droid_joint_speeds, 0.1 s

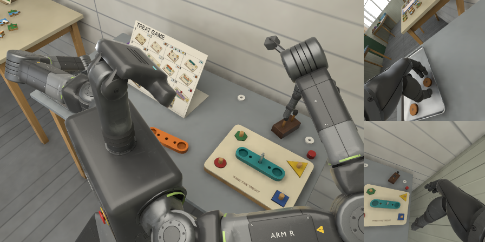R joints 115 34 -73 102 -99 101 -114, 454 -111 459, 0 0 -100, 100 0 0, 96, tips 15 -12 123, 21 106 124, 4 106 125, -13 107 122, -28 104 102. L joints 92 120 -125 92 46 -63 113, 44 748 25, 0 0 -100, 46 -89 0, 39, tips 15 -19 124, 24 -74 125, 6 -74 125, -10 -40 66, -21 -39 59. Torso joints 327. Base. Camera -97 -394 1010, 35 55 -76, 85 -53 1

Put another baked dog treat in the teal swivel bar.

[0.00, 0.00, 0.00, 0.00, 0.00, 0.00, 0.00, 0.00, 0.000, 0.000, 0.000, 0.000, 0.000, 0.000, 0.000, 0.000, 0.000, 0.000, 0.000, 0.000, 0.000, 0.000, 0.000, 0.01, -0.02, -0.04, -0.02, 0.00, 0.02, 0.02, 0.59, 0.000, 0.000, 0.000, 0.000, 0.000, 0.000, 0.000, 0.000, 0.000, 0.000, 0.000, 0.000, 0.000, 0.000, 0.000, 0.000, 0.000, 0.000, 0.00]
